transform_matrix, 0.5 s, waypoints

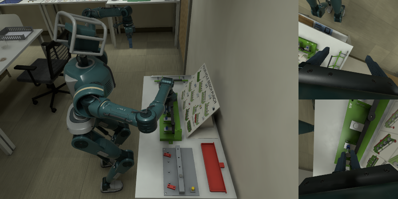R 446 -168 127, 0 0 -100, 95 31 0, 15. L 304 321 356, 0 0 -100, 0 100 0, 110. Base. Camera 217 -1004 1007, 11 73 -67, 98 -19 -4
right matrix: -0.310 0.951 -0.003 0.446 0.951 0.310 -0.003 -0.168 -0.002 -0.004 -1.000 0.127; gripper: 0.015
left matrix: -1.000 0.000 0.000 0.304 0.000 1.000 0.000 0.321 0.000 0.000 -1.000 0.356; gripper: 0.110
base: 0.000 0.000 0.000

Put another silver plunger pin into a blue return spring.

right matrix: -0.310 0.951 -0.003 0.446 0.951 0.309 -0.004 -0.170 -0.003 -0.004 -1.000 0.124; gripper: 0.010
